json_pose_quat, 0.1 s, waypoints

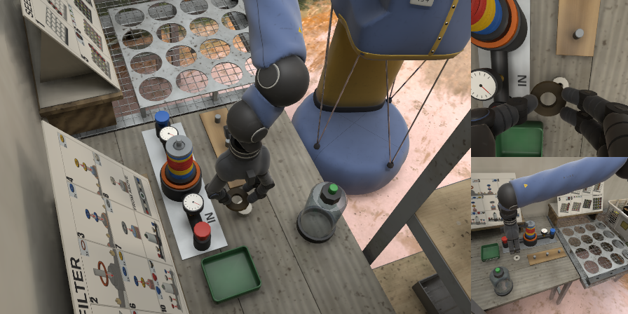R 753 -637 102, -1 1 -100, -27 96 1, 32, tips 0 -28 176, 15 26 177, -15 26 177. Base. Camera 1249 -737 981, -56 9 -82, 7 100 7
{"arm": {"position": [0.753, -0.637, 0.102], "rotation": [0.004, 0.135, -0.991, -0.004], "gripper": 0.032, "thumb": [0.000, -0.028, 0.176], "index": [0.015, 0.026, 0.177], "middle": [-0.015, 0.026, 0.177]}, "base": [0.000, 0.000, 0.000]}

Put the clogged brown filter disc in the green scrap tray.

{"arm": {"position": [0.780, -0.641, 0.102], "rotation": [0.000, 0.143, -0.990, -0.001], "gripper": 0.017, "thumb": [0.000, -0.021, 0.174], "index": [0.015, 0.020, 0.175], "middle": [-0.015, 0.021, 0.175]}}
